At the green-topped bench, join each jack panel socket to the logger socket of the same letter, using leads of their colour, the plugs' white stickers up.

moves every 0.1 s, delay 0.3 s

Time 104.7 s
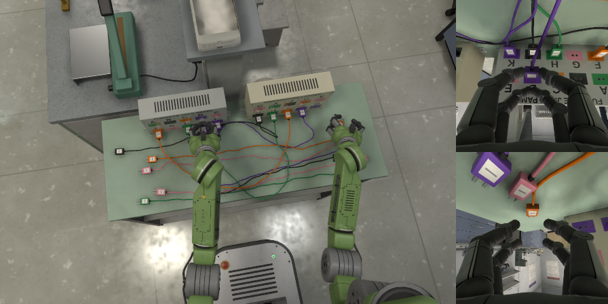C576 R606772350523568569405500532037t518474646i518527646m482526646r482474647e583742230 L480755338488569572401500483018t519516647i518482647m482494646r482504646e485737220

R499505502500504499500
R499511504500506500500
R500517505500506500500
R500515504
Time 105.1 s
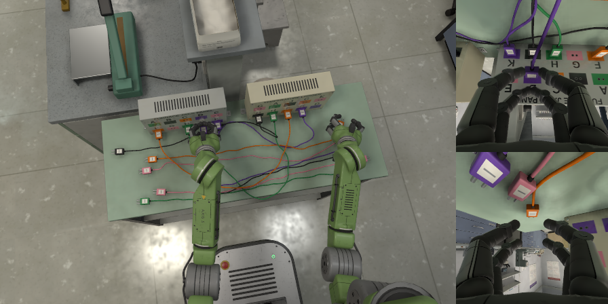C576 R606773350524568569406500533037t518474646i518527646m482526646r482474647e583742231 L480755338488569572401500483018t519516647i518482647m482494646r482504646e485737220

R500511501
R500505499
hold
hold
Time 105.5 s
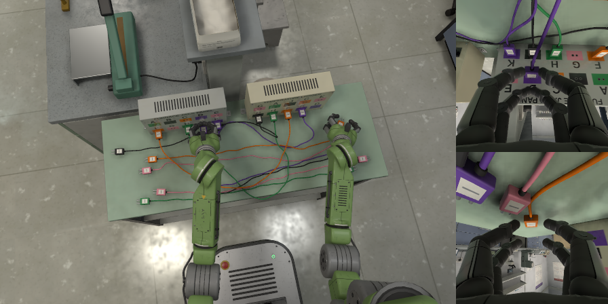C576 R606779352529568567408500539037t518474646i518527646m482526646r482474647e582743233 L480756338488569572401500483018t519516647i518482647m482494646r482504646e485737220

hold
Rt500502500i500498500m500497500r500503500
Rt500504500i500496500m500495500r500505500
Rt500504500i500496500r500505500
Rt500504500i500496500m500495500r500505500
